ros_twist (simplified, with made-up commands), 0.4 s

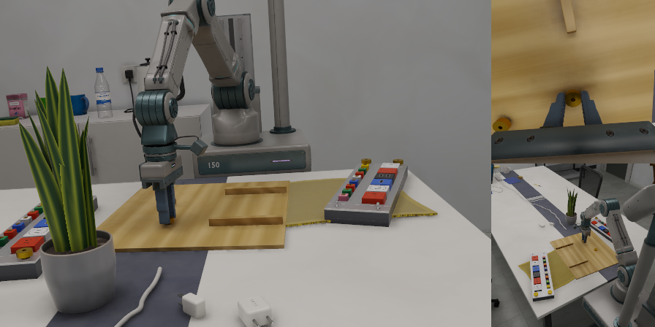R 632 -124 27, 0 0 -100, 98 -20 0, 24. Base. Camera 1643 87 355, -97 -4 -22, -3 100 -7

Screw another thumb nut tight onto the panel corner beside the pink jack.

twist: {linear: {x: -0.001, y: 0.008, z: 0.088}, angular: {x: 0.00, y: 0.00, z: 0.02}}
gripper: {position: 0.000}
cmd_vel: {linear: {x: 0.000, y: 0.000}, angular: {z: 0.000}}
